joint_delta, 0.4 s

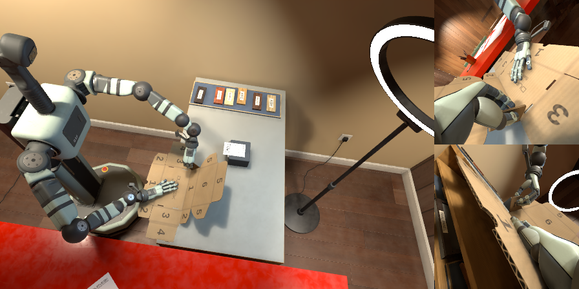R joints 68 46 57 103 -28 27 -105, 508 -106 813, 38 24 -89, 76 47 45, 24, tips 47 87 62, 22 120 80, 4 129 85, -15 122 81. L joints 95 5 46 43 12 -54 -100, 609 24 920, 0 -3 -100, 1 100 -3, 6, tips 13 -27 105, 17 -47 105, 3 -45 106, -10 -44 103. Torso joints 770. Base. Camera 755 -569 2179, -1 50 -86, 99 14 7

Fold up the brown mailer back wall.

R504496500491531503521498t500500501i500498503m499496505r500496505 L510552528663517670541494t502485496i500508497m501505498r500501500 B500500500
